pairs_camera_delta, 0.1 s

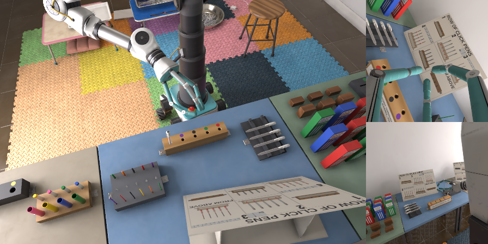R 50 -42 738, 62 77 -11, -63 41 -66, 22, tips 0 -17 199, 15 9 199, -15 9 200. Camera 1556, -4 -54 -84

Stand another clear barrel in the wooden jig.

position x=+50 y=-1 z=+12 rotation rx=+0.9 ry=-12.5 rz=+3.1 grip=+1 thumb thumb_x=+0 thumb_y=+0 thumb_z=+0 index index_x=+0 index_y=+0 index_z=+0 middle middle_x=+0 middle_y=+0 middle_z=+0
